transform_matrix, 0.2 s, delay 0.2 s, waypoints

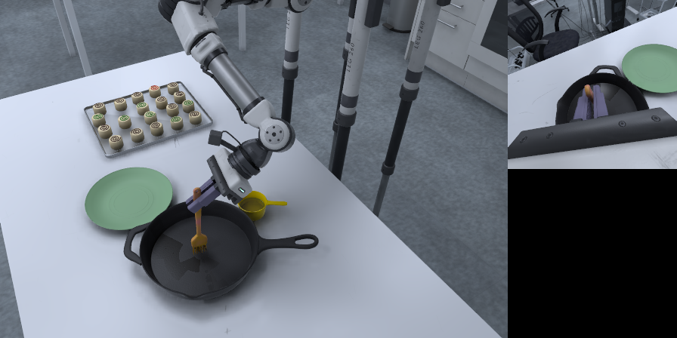R 720 379 915, 81 -13 -58, -17 -98 -3, 6. Base. Camera 923 977 1590, -37 -63 -68, -87 50 0
matrix: 0.564 -0.174 0.807 0.720 -0.121 -0.984 -0.128 0.379 0.817 -0.026 -0.577 0.915; gripper: 0.006
base: 0.000 0.000 0.000

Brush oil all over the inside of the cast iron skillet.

matrix: 0.570 -0.179 0.802 0.696 -0.110 -0.984 -0.142 0.282 0.814 -0.007 -0.580 0.914; gripper: 0.000
